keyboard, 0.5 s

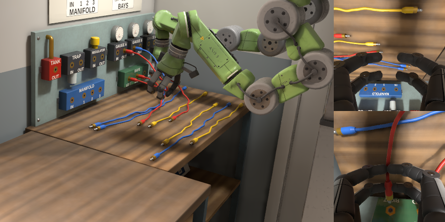R 20 536 1995, 5 100 8, -45 10 -89, 0, tips 18 -10 130, 18 4 129, -18 9 128, -18 -14 129. L 14 451 1475, -28 95 14, -45 0 -89, 23, tips 19 19 131, 18 -19 131, -18 -20 131, -18 20 131. Base. Camera 589, 3 32 95, 100 -9 0

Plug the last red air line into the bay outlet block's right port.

R> a12 r1 w3 e2
